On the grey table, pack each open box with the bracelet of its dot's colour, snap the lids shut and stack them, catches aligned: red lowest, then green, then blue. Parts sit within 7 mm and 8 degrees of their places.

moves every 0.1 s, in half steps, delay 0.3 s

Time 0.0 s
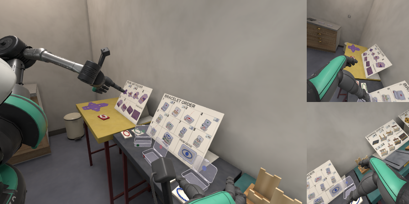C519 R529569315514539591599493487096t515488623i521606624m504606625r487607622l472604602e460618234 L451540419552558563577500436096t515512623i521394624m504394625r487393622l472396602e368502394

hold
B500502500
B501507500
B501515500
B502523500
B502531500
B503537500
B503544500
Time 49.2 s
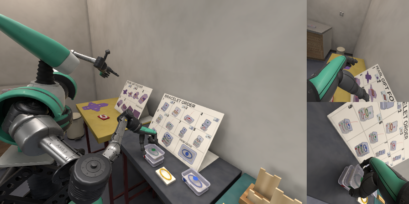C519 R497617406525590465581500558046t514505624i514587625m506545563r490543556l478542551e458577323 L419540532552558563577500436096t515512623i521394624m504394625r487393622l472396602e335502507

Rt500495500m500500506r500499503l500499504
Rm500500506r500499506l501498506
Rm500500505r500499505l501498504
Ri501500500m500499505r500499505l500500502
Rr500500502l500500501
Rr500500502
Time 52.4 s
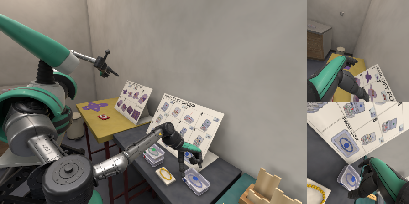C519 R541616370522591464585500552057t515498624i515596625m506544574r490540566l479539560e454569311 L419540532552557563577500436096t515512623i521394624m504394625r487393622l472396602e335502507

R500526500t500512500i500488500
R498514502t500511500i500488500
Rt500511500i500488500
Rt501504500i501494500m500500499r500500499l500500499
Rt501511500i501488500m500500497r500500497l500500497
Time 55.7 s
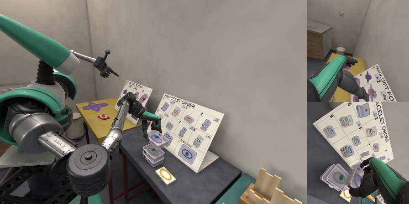C519 R501595402525591466581500559043t515507625i515584625m507545563r490542556l478542551e461568321 L419540532552558563577500436096t515512623i521394624m504394625r487393622l472396602e335502507

R497552503
R498542502
R500530500
R500522500t501514499i501487499r500501500
R500510498t500505500i500496500r500501500
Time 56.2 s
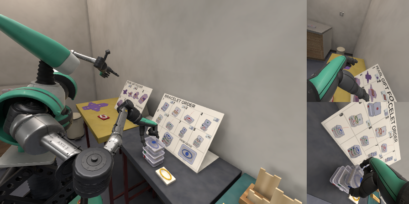C519 R497606406524591465581501558043t515507625i515584625m507545563r490542556l478542551e461573324 L419540532552558563577500436096t515512623i521394624m504394625r487393622l472396602e335502507

Rt500499500i500501500r500499500
Rt500499500i500501500r500499500
R500502500t500498500i500501500
Rt500498500i500502500
Rt500494500i500507500m500500502r500500501l500499501
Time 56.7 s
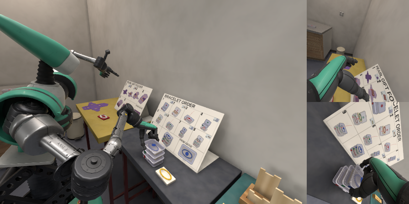C519 R497610406525591465581500558045t515506624i515587625m507545563r490542556l478542551e460574324 L419540532552557563577500436096t515512623i521394624m504394625r487393622l472396602e335502507

Rt500493500i500508500m500499506r500498503l501497503
Rt500496500r500499506l500499504
Rm500500506r500499504l501498504
Rm500500506l501499505
Rr500500502
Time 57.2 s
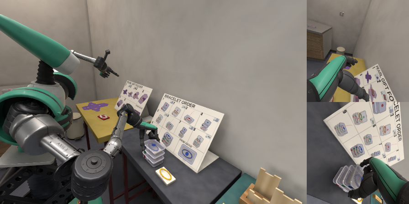C519 R497610406524591465581500558055t515499624i515594625m507544567r490540558l478540553e460574324 L419540532552558563577500436096t515512623i521394624m504394625r487393622l472396602e335502507

Rr500500502
Rr500500502l500500502
Rr500500502
R500496500r500500502
R498474500502500500500r500500502
R495448503504500499500t500497500i500502500
R477420520515498497500t500492499i500508499e510472502
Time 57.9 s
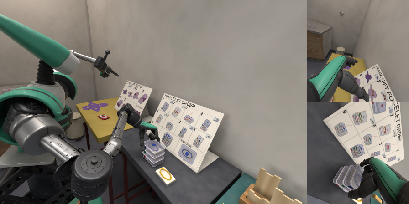C519 R497610406524591465581500558056t515499624i515595625m507544574r490540564l479539559e460574324 L419540532552558563577500436096t515512623i521394624m504394625r487393622l472396602e335502507

R455406538527496498500t500492499i500508499e509476504
R439410548533494497500e510486512
R433426553533494497500
R445444546525496497500
R460460534516498499500
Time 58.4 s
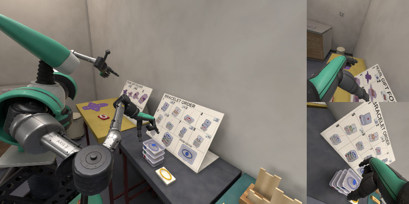C519 R493596410526593476580493559066t515492624i515603624m507544574r490540566l479539560e461570324 L419540532552558563577500436096t515512623i521394624m504394625r487393622l472396602e335502507

R480480518
hold
hold
hold
hold
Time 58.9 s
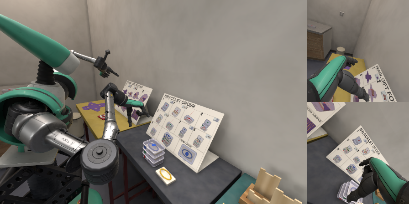C519 R481583421529596495578480559069t515490623i515604624m507544574r490540566l479539560e464570330 L419540532552558563577500436096t515512623i521394624m504394625r487393622l472396602e335502507

hold
hold
hold
hold
hold
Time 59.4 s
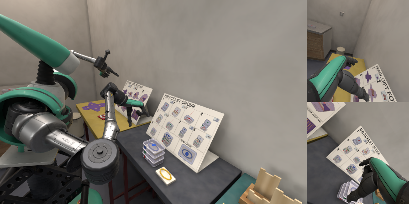C519 R481583421528596495578480559069t515490623i515604624m507544574r490540566l479539560e464570330 L419540532552558563577500436096t515512623i521394624m504394625r487393622l472396602e335502507

hold
hold
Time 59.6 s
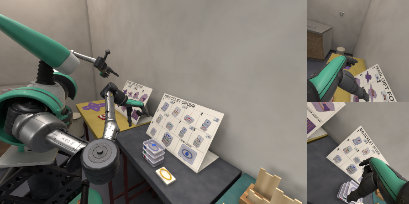C519 R481583421528596495578480559069t515490623i515604624m507544574r490540566l479539560e464570330 L419540532552558563577500436096t515512623i521394624m504394625r487393622l472396602e335502507

hold
hold
hold
hold
hold
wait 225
done
